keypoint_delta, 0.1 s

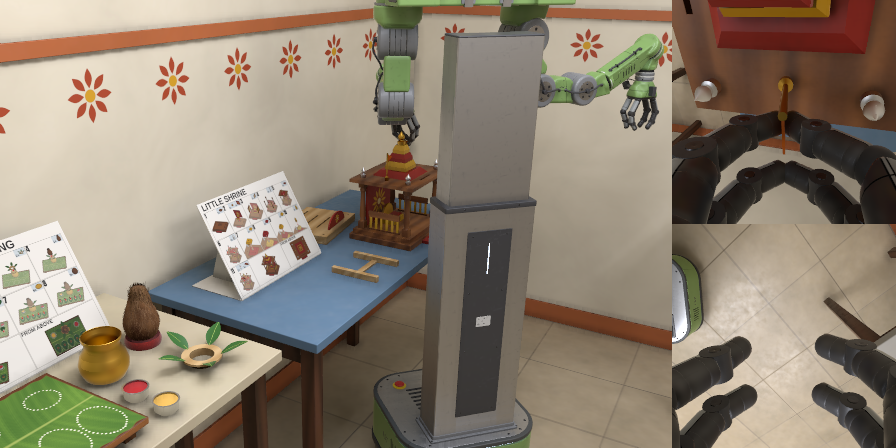R 1019 495 2338, 0 100 0, 93 0 36, 40, tips 18 -28 147, 18 28 147, -18 27 147, -18 -27 147. L 265 582 2480, 32 95 4, -80 24 54, 0, tips 19 5 146, 18 -6 147, -18 -4 145, -18 6 145. Base. Camera 895, 0 34 94, 100 0 0

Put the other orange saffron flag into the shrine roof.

R500500500504500501496500498t501500500i500500500m500500500r500500500 L510500501488503498488504498t500474483i500538472m500535475r500465476 B500500500
